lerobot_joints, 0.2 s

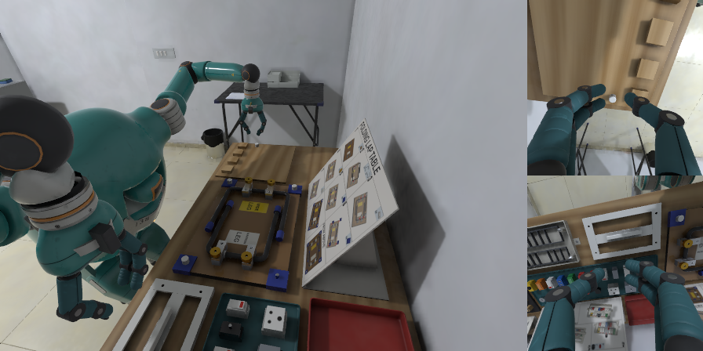R joints 124 101 -60 111 117 -112 -43, 409 -346 238, 1 0 -100, 1 100 0, 28, tips 0 -23 146, 12 22 146, -12 22 147. L joints 122 134 -88 122 -74 92 -155, 314 492 108, -1 -1 -100, -98 -19 1, 26, tips 0 22 145, 12 -21 147, -12 -21 147. Torso joints 348. Base. Camera 676 -485 563, -26 79 -55, 96 29 -4
{"right_j1.pos": 123.6, "right_j2.pos": 100.9, "right_j3.pos": -60.0, "right_j4.pos": 111.2, "right_j5.pos": 117.0, "right_j6.pos": -111.5, "right_j7.pos": -43.3, "right_grip.pos": 22, "right_thumb_x.pos": 0.0, "right_thumb_y.pos": -23.3, "right_thumb_z.pos": 145.8, "right_index_x.pos": 11.5, "right_index_y.pos": 21.9, "right_index_z.pos": 146.4, "right_middle_x.pos": -11.5, "right_middle_y.pos": 21.8, "right_middle_z.pos": 146.8, "left_j1.pos": 122.0, "left_j2.pos": 134.2, "left_j3.pos": -87.9, "left_j4.pos": 122.0, "left_j5.pos": -73.5, "left_j6.pos": 91.9, "left_j7.pos": -154.5, "left_grip.pos": 21, "left_thumb_x.pos": 0.0, "left_thumb_y.pos": 21.9, "left_thumb_z.pos": 145.5, "left_index_x.pos": 11.5, "left_index_y.pos": -21.1, "left_index_z.pos": 146.7, "left_middle_x.pos": -11.5, "left_middle_y.pos": -21.3, "left_middle_z.pos": 147.0, "t1.pos": 348.1, "forward.pos": 0.0, "left.pos": 0.0, "turn_left.pos": 0.0}

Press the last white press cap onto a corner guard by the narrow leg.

{"right_j1.pos": 123.5, "right_j2.pos": 100.9, "right_j3.pos": -60.1, "right_j4.pos": 111.3, "right_j5.pos": 116.9, "right_j6.pos": -111.4, "right_j7.pos": -43.3, "right_grip.pos": 22, "right_thumb_x.pos": 0.0, "right_thumb_y.pos": -23.3, "right_thumb_z.pos": 145.9, "right_index_x.pos": 11.5, "right_index_y.pos": 22.3, "right_index_z.pos": 146.3, "right_middle_x.pos": -11.5, "right_middle_y.pos": 21.8, "right_middle_z.pos": 146.9, "left_j1.pos": 120.4, "left_j2.pos": 136.1, "left_j3.pos": -92.2, "left_j4.pos": 118.2, "left_j5.pos": -76.3, "left_j6.pos": 88.1, "left_j7.pos": -154.1, "left_grip.pos": 20, "left_thumb_x.pos": 0.0, "left_thumb_y.pos": 22.0, "left_thumb_z.pos": 145.5, "left_index_x.pos": 11.5, "left_index_y.pos": -21.2, "left_index_z.pos": 146.7, "left_middle_x.pos": -11.5, "left_middle_y.pos": -21.4, "left_middle_z.pos": 147.0, "t1.pos": 348.8, "forward.pos": -0.2, "left.pos": 0.1, "turn_left.pos": 0.0}
